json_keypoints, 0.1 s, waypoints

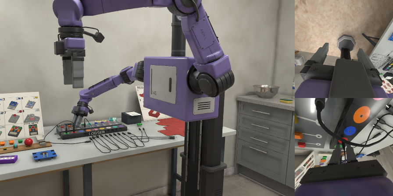R 325 -685 71, 44 33 -84, -57 82 2, 19. L 537 151 429, 0 0 -100, 0 -100 0, 94. Base. Camera 722 899 503, -49 -85 -16, -87 50 1
{"right": {"points": [272.5, -724.2, 171.2, 336.5, -701.1, 70.4, 314.2, -668.8, 71.3]}, "left": {"points": [536.8, 150.5, 548.5, 536.8, 93.6, 428.5, 536.8, 207.6, 428.6]}, "base": [0.0, 0.0, 0.000]}

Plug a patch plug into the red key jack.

{"right": {"points": [277.4, -687.5, 229.9, 332.0, -673.8, 122.1, 311.3, -640.4, 123.0]}, "left": {"points": [536.4, 150.9, 548.5, 536.4, 94.0, 428.5, 536.4, 208.0, 428.6]}}
